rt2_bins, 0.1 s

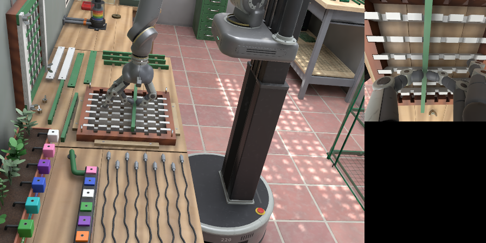R 462 185 836, 3 -2 -100, 100 -4 3, 5, tips 0 -16 158, 30 106 171, 0 12 160, -30 105 171. Base. Camera 512 1468 1600, -16 -83 -54, -99 10 13

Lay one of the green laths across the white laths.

0 128 129 127 129 128 128 255 128 128 128 128 128 128 128 128 128 128 128 128 128 128 128
